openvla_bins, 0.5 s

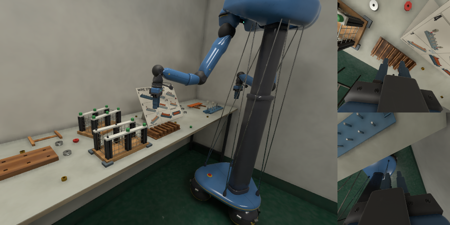R 694 -152 1571, -6 95 30, 83 -12 55, 19. L -83 -41 998, -8 95 29, 25 -27 93, 32. Base. Camera 439, 7 -95 -30

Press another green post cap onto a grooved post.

128 128 128 128 128 128 52 172 104 209 129 141 137 86 128 128 128
